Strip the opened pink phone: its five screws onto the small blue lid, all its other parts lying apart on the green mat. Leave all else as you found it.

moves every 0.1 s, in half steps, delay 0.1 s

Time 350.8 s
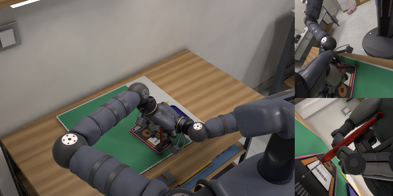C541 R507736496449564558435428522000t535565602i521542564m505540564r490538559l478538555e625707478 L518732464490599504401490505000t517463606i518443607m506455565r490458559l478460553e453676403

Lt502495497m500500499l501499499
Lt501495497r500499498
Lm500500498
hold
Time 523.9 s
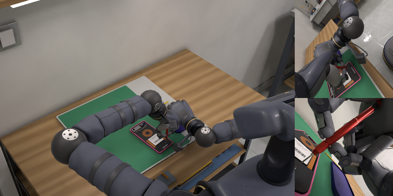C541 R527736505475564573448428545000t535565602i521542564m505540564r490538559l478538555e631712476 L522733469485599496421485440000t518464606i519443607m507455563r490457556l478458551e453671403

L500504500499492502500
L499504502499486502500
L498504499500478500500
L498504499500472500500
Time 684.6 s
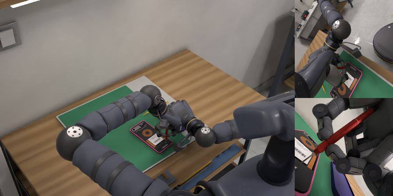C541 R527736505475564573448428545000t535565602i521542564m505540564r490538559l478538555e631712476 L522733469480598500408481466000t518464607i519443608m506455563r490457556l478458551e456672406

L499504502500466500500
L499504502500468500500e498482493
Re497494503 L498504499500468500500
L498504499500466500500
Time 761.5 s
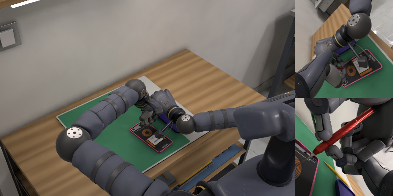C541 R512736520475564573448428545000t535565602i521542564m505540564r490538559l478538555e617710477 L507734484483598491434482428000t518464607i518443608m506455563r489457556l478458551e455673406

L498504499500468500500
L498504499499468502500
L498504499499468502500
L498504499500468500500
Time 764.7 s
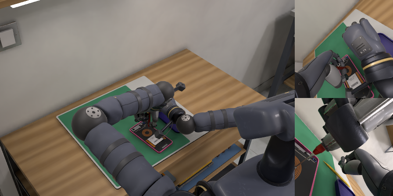C541 R512736520475564573448428545000t535565602i521542564m505540564r490538559l478538555e617710477 L507734483508598482566482428000t518464607i518444608m506455563r489457556l478458551e466663415

L501504498500468500500
L501504498500468500500
L501504498498468499500e517496514
L501504498497468500500
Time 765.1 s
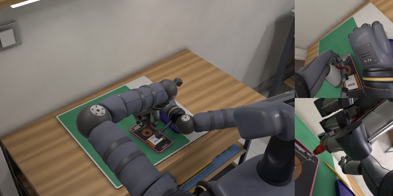C541 R512736520475564573448428545000t535565602i521542564m505540564r490538559l478538555e617710477 L507734483512598485582482445000t518464607i518443608m506455563r489457556l478458551e468663418

L501504498499468502500
L501504498500468500500
L500504497500468500500
L501504498498468499500
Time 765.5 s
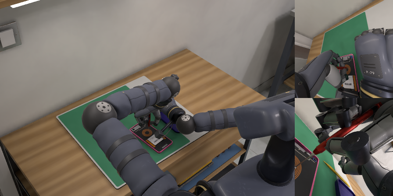C541 R512736520475564573448428545000t535565602i521542564m505540564r490538559l478538555e617710477 L507734483515598488592482466000t518464607i518443608m506455563r489457556l478458551e472663421

L501504498498468499500
L501504498500468500500
L501504498500468500500
L501504498498468499500
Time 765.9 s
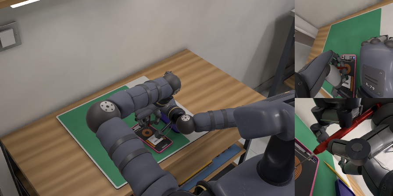C541 R512736520475564573448428545000t535565602i521542564m505540564r490538559l478538555e617710477 L507734483518598492598482489000t518464607i519444608m506455563r489457556l478458551e474664423

L501504498498468499500e514504511
L501504498500468500500
L501504498500470500500
L500504500498476499500
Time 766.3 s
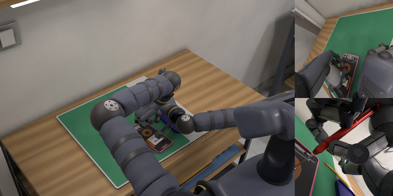C541 R512736520475564573448428545000t535565602i521542564m505540564r490538559l478538555e617710477 L507734483519598496597481512000t518464607i519444608m506455563r489457556l478458551e477665425

L500504500498482499500
hold
hold
hold
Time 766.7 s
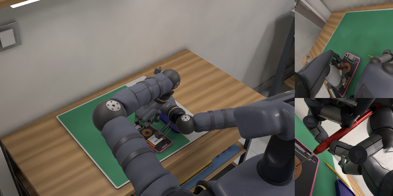C541 R512736520475564573448428545000t535565602i521542564m505540564r490538559l478538555e617710477 L508734483520598499595481525000t518464607i519444608m506455563r489457556l478458551e478666426

L500500500
L500496500500502500500
L500494500500514500500t499493496i501505497
L498494499502530501500t499494497i501504498
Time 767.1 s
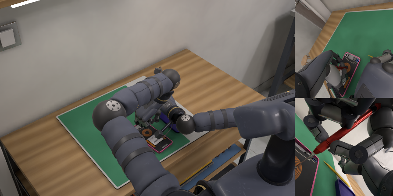C541 R511736520475564573448428545000t535565602i521542564m505540564r490538559l478538555e617710477 L508733483520598498595481525000t518464607i518443608m506455563r489457556l478458551e478666426

L498494499502552501500e483482483
L499496502500570500500
L499496502500584500500
L499498502500594500500t500493496e461490468
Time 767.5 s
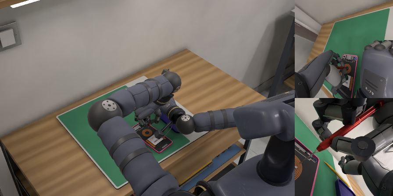C541 R511736520475564573448428545000t535565602i521542564m505540564r490538559l478538555e617710477 L507732483518598492598481489000t517464607i519443608m506455563r489457556l478458551e474663423

L499500502500598500500t500492496i501505497
L500500503500598500500i501506497
L502500501500598500500e459506461
L502500501500598500500
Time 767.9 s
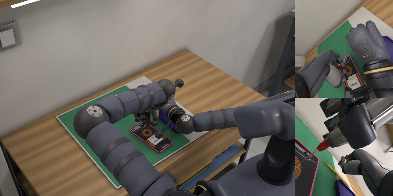C541 R511736520475564573448428545000t535565602i521542564m505540564r490538559l478538555e617710477 L507732483508598482566481427000t517464607i519443608m506455563r489457556l478458551e465663415

L502498501500598500500e464510462
L502498501501598498500
L500500500501596498500
L500502500500594500500
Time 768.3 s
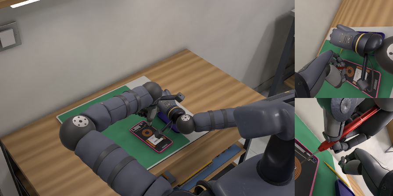C541 R511736520475564573448428545000t535565602i521542564m505540564r490538559l478538555e617710477 L507732484493598482499481402000t517464607i519443608m506455563r489457556l478458551e458665407

L502500501500594500500e491524492
L502500501500594500500
L503500500500596500500
L503502500500598500500
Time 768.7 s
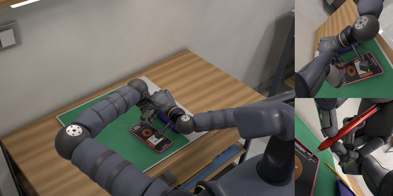C541 R511736520475564573448428545000t535565602i521542564m505540564r490538559l478538555e617710477 L506732484483598490436481426000t517464607i519443608m506455563r489457556l478458551e456671406

L501502498500590500500e518528525
L501502498500576500500
L501502498500558500500t500493496i501505497
L501502498500540500500t500494497i501504498
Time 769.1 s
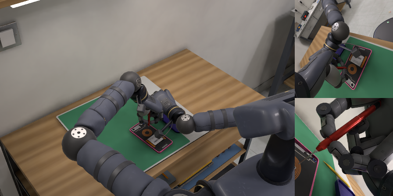C541 R511736520475564573448428545000t535565602i521542564m505540564r490538559l478538555e617710477 L507732484481598502404482481000t517464607i519443608m506455563r489457556l478458551e459678411

L500500500502520501500
L500502500502504501500
L500502500500494500500i500504498
L500502500500490500500
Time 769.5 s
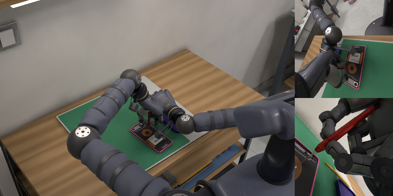C541 R511736520475564573448428545000t535565602i521542564m505540564r490538559l478538555e617710477 L507733484481598506402482499000t517464607i519443608m506455563r489457556l478458551e461679413

L500502500500488500500e497492495
L500500500500486500500
L500500500500486500500
L500500500500488500500
